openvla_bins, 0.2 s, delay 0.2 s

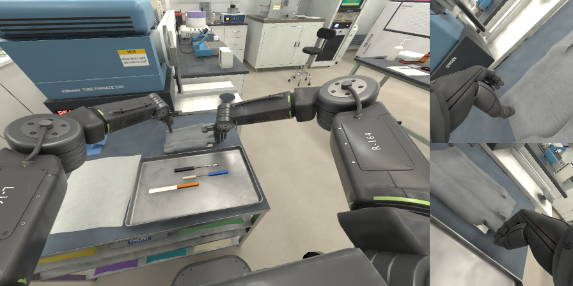R 13 -8 662, 3 78 62, -19 -61 77, 0, tips 13 33 105, 17 43 105, 4 42 106, -10 42 102, -23 44 92. L -216 -82 710, 0 69 72, 18 71 -68, 50, tips 13 -8 105, 18 -70 105, 3 -71 105, -11 -71 102, -23 -72 92. Base. Camera 507, 0 -69 -72

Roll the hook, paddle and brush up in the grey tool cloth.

128 132 132 128 128 128 0 127 124 130 128 130 129 128 129 129 128 128 128 128 128 128 128 128 128 128 128 128 159 128 128 128 128 128 128 128 128 128 128 128 128 128 128 128 128 128 128
